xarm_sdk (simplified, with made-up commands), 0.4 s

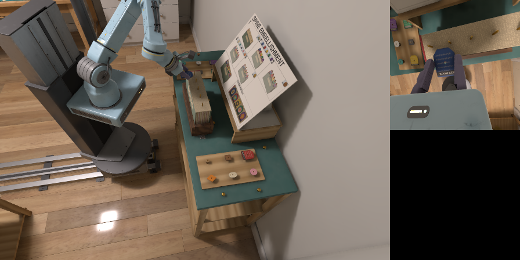R 482 73 1012, 57 30 -77, 47 -88 1, 41. Base. Camera 708 -609 1670, -14 54 -83, 95 30 4
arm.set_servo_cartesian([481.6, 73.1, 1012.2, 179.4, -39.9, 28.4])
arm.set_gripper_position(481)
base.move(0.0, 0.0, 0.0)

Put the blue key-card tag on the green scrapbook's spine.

arm.set_servo_cartesian([467.8, 107.3, 1005.0, 179.5, -39.9, 28.4])
arm.set_gripper_position(411)
base.move(0.0, 0.1, 0.0)
